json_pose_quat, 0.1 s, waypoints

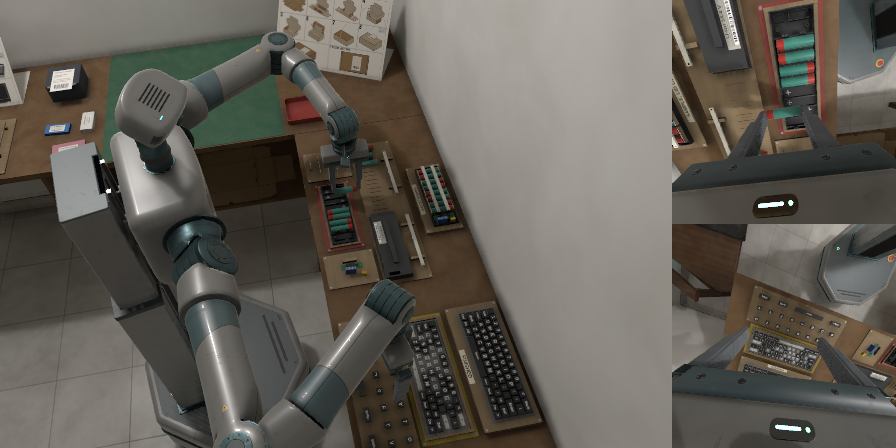R 356 -531 1050, 0 0 -100, 0 100 0, 128. L 527 102 863, 1 0 -100, -98 20 -1, 63. Base. Camera 120 -959 2191, 20 57 -80, 93 -37 -4
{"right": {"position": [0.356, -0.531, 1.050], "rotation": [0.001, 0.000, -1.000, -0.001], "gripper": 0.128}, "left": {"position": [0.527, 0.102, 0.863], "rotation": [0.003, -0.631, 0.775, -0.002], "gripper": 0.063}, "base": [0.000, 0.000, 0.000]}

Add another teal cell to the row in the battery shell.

{"right": {"position": [0.356, -0.531, 1.049], "rotation": [0.001, 0.000, -1.000, 0.000]}, "left": {"position": [0.497, 0.087, 0.860], "rotation": [-0.002, -0.628, 0.778, 0.002], "gripper": 0.052}}
